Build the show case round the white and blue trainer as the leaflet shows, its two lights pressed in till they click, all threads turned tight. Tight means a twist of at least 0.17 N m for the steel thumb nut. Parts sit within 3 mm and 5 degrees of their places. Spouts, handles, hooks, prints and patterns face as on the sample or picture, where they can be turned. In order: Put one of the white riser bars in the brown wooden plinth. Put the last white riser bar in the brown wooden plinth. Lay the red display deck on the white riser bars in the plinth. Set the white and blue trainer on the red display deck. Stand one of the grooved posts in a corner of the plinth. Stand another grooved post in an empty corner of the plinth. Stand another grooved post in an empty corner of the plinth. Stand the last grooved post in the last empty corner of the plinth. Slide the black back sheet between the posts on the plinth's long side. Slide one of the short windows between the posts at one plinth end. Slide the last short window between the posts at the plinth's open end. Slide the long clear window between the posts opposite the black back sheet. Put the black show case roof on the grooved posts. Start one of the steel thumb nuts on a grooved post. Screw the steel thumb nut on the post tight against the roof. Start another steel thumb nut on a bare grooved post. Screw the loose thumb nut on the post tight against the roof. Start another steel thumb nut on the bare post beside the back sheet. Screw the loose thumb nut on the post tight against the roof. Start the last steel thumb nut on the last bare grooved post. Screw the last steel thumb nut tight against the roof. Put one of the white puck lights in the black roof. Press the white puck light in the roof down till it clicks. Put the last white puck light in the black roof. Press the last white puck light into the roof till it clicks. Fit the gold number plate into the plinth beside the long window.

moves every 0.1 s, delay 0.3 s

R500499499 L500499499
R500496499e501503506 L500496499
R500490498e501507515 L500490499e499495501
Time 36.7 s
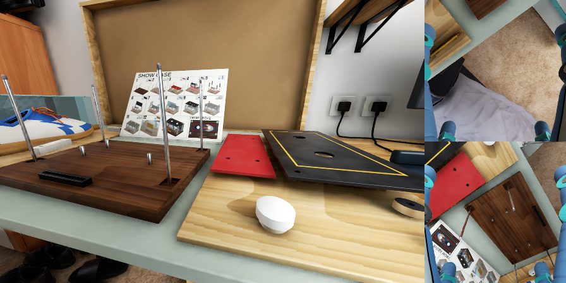C516 R503452294500600499400500505126t500427623i572500623m500572623r428500623e569414268 L400474293500600499600500496126t500573623i573500623m500427623r427500623e363444237 E503516

R500483498e500506519 L500483499e499490502
R500477499e498502517 L500478499500500500500e499485502
R500472499e495498513 L501472499e500481502
R501474499e495495509 L501474498e500481502
R501479500e497493507 L500478499e500483501
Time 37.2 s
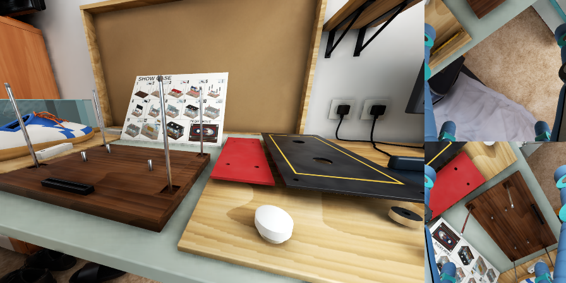C516 R503451293500600500400500505126t500427623i572500623m500572623r428500623e569420273 L400473293500600499600500496126t500573623i573500623m500427623r427500623e362447238 E503516

R500480500e497491505 L500480500e499483501
R499480499e497490504 L500480500e499483501
R500480499e497490504 L500480499e499483501
R500479500e497490504 L500479499e499483501
R500479500e498485501 L500478500e499483503
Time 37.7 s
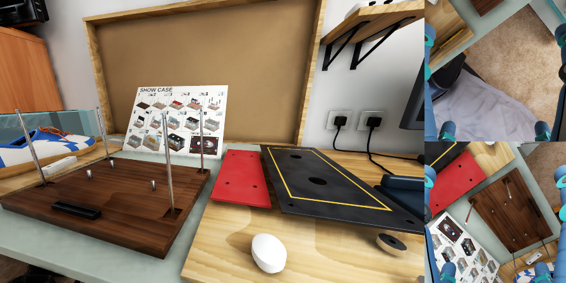C516 R503450294500600500400500505126t500427623i572500623m500572623r428500623e566429278 L400472293500600499600500496126t500573623i573500623m500427623r427500623e362448239 E503516

R500481500500501500500e500483500 L500481500e499485503
R500487500e502486502 L500488500e498488501
L500495500e499495502
Le499502502
hold
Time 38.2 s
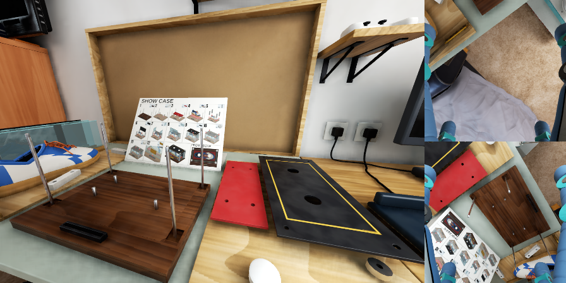C516 R503452294500600500400500505126t500427623i572500623m500572623r428500623e565433280 L400474293500600499600500496126t500573623i573500623m500427623r427500623e362451241 E503516

L500497499500500499500
hold
hold
B500500503
B500500509
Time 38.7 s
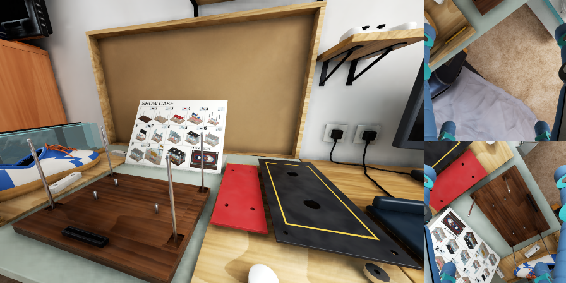C516 R503453294500600500400500505126t500427623i572500623m500572623r428500623e565433280 L400475293500600499600500496126t500573623i573500623m500427623r427500623e362452241 E503516

B500500517
R500498498 B500500525
B500501531
B500502536
B500503540
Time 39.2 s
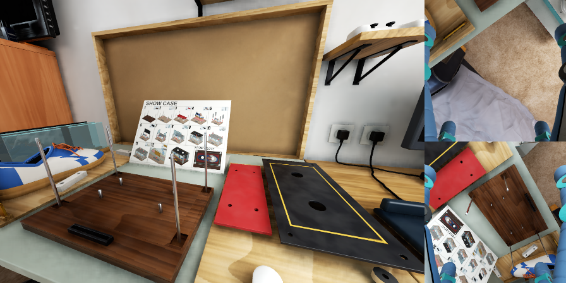C516 R503453294500600500400500505126t500427623i572500623m500572623r428500623e566433280 L400475293500600499600500496126t500573623i573500623m500427623r427500623e362452242 E503516

B500504546
R499499499500499500500 L499499499 B500506551
B500507556
B500509560
L500499499 B501511566
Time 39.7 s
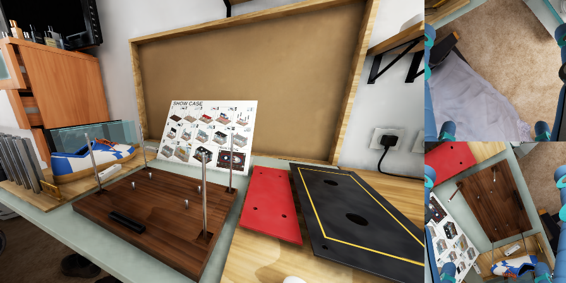C516 R503453294500600500400500505126t500427623i572500623m500572623r428500623e566433279 L400475293500600499600500496126t500573623i573500623m500427623r427500623e362452244 E503516

B501513569
R499499500 B502515572
B503517576
B504519576
B504522571
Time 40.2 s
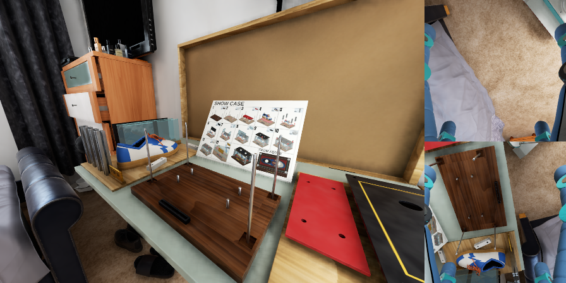C516 R503453294500600500400500504126t500427623i572500623m500572623r428500623e567433279 L400475293500600499600500495126t500573623i573500623m500427623r427500623e362452244 E503516

B503525569
B503527571
B502529574
R498499500 L498499500 B502532572
B502534570
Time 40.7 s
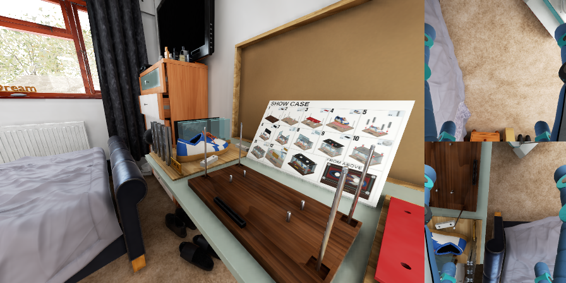C516 R503453294500600500400500504126t500427623i572500623m500572623r428500623e567433278 L400475293500600499600500495126t500573623i573500623m500427623r427500623e362452245 E503516

B502537568
B501540560
B501542558
B501545553
B500547549
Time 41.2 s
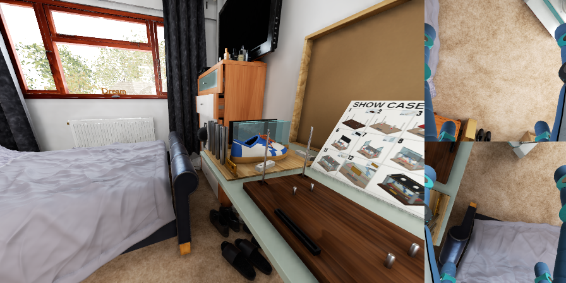C516 R503453294500600500400500504126t500427623i572500623m500572623r428500623e567433278 L400475293500600499600500496126t500573623i573500623m500427623r427500623e362452245 E503516

B499549548
B499552543
B499554538
B498556534
B498558529
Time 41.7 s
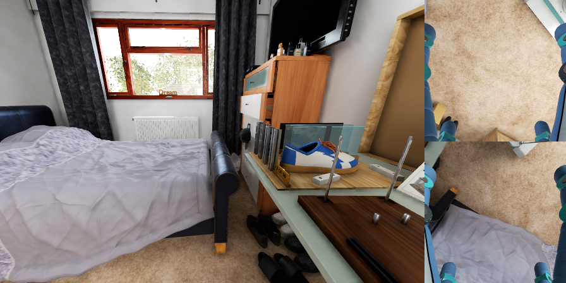C516 R503453294500600500400500504126t500427623i572500623m500572623r428500623e565433281 L400475293500600499600500496126t500573623i573500623m500427623r427500623e361452241 E503516

L501498500 B498560524
B498561521
B498562527
B499562537
B501562540
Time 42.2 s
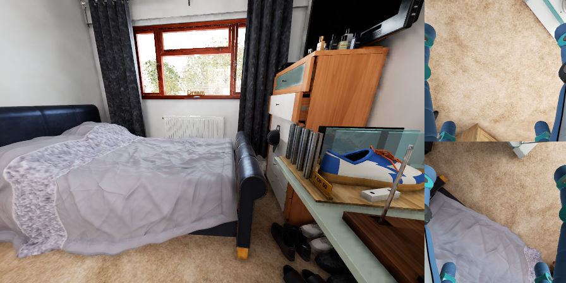C516 R503453294500600500400500504126t500427623i572500623m500572623r428500623e565433280 L400475293500600499600500495126t500573623i573500623m500427623r427500623e362452241 E503516

B504564525
B506565504
B511565485
L502499500 B520565481
R500498499500501500500 B531565480
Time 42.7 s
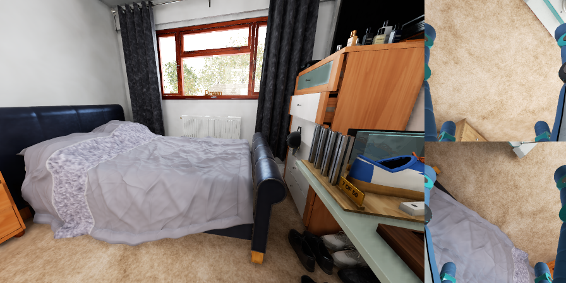C516 R503453294500600500400500504126t500427623i572500623m500572623r428500623e565433280 L400475293500600499600500496126t500573623i573500623m500427623r427500623e362452242 E503516

B541564479
R501500503 B551563478
L501499502 B560562477
B564561477
R500499500 B567560476
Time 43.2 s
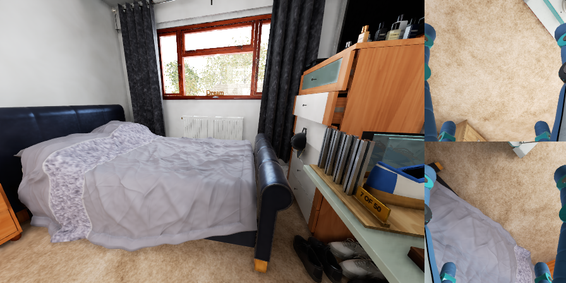C516 R503453294500600500400500505126t500427623i572500623m500572623r428500623e565433278 L400475293500600500600500496126t500573623i573500623m500427623r427500623e361452239 E503516

B568558476
B565557476
B560556475
B552556475
B542555475
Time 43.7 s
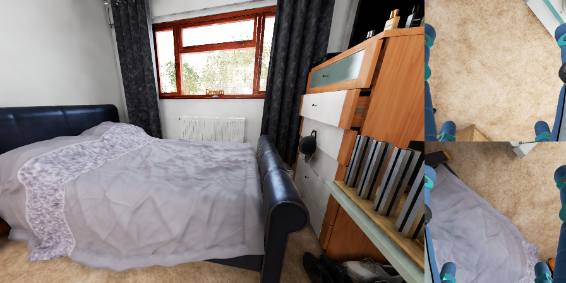C516 R503453295500600500400500505126t500427623i572500623m500572623r428500623e565433277 L400475294500600499600500496126t500573623i573500623m500427623r427500623e361452238 E503516

B531555475
R500498496 B519555475
B510555473
B506554472
B504553487
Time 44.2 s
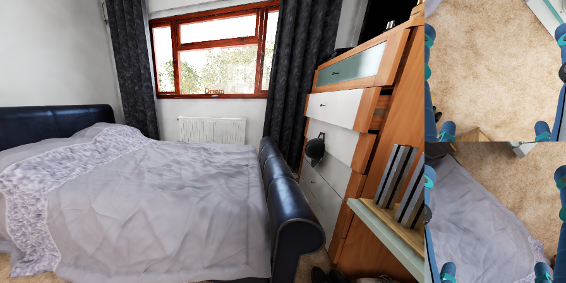C516 R503453294500600499400500505126t500427623i572500623m500572623r428500623e565433279 L400475294500600499600500496126t500573623i573500623m500427623r427500623e361452240 E503516

B504552496
B504551487
B504551475
B504550474
B504549475
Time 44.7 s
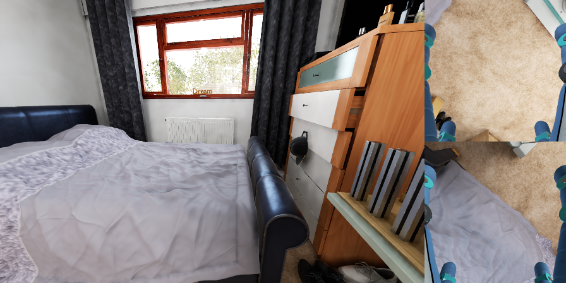C516 R503453294500600499400500505126t500427623i572500623m500572623r428500623e565433281 L400475294500600499600500496126t500573623i573500623m500427623r427500623e362452240 E503516

L498499499500500500500 B504549464
B504548457
R503499501 B503546458
L499500500 B503545449
B502544443
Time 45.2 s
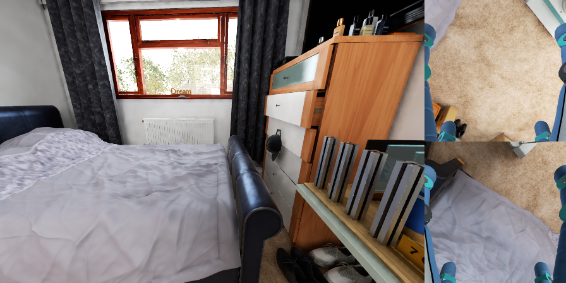C516 R503453294500600500400500505126t500427623i572500623m500572623r428500623e564433282 L400475294500600499600500495126t500573623i573500623m500427623r427500623e361452239 E503516

R502499500 B500542437
B499540433
L501499500 B498538440
B497535435
B496534425
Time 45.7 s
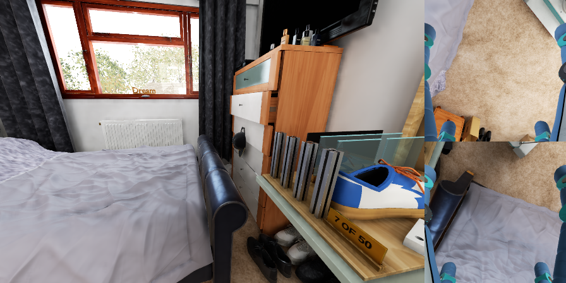C516 R503453294500600500400500505126t500427623i572500623m500572623r428500623e563433282 L400475294500600499600500495126t500573623i573500623m500427623r427500623e361452237 E503516

B495532422
L501498500 B494529427
B494525432
B495522430
B496520424
